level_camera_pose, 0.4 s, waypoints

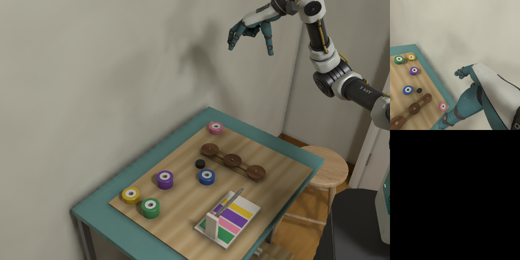R 174 542 1073, -6 100 1, -98 -6 21, 96, tips 15 -12 123, 23 105 124, 6 106 125, -10 39 70, -22 38 62. Base. Camera 1021, 1 62 78, 100 -2 0
R543636518494600501402494521096t500500500i500500500m500500500r500500500l500500500 B500500500

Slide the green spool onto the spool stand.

R530649510499600490400500507070t500516501i501482501m500484500r500501497l501501497
